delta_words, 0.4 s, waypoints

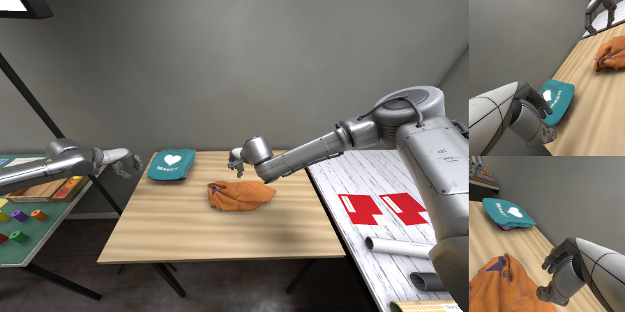R 9 520 513, -3 100 5, -37 -6 93, 34, tips 14 26 134, 25 76 135, 7 76 135, -12 77 132. L -425 515 502, 5 99 11, -51 12 -85, 28, tips 15 -29 135, 25 -73 136, 7 -73 136, -12 -73 131. Base. Camera 676, 0 65 76, 100 0 0

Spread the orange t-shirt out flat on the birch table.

R right 151 up 3 away 2 tipnear 3 cw 20 tipright 1 close 2t500501500i500499500m500498500r500498500 L right 76 down 5 near 12 tipaway 1 cw 8 tipright 2 open 1t500501500i500499500m500499500r500499500 B500500500
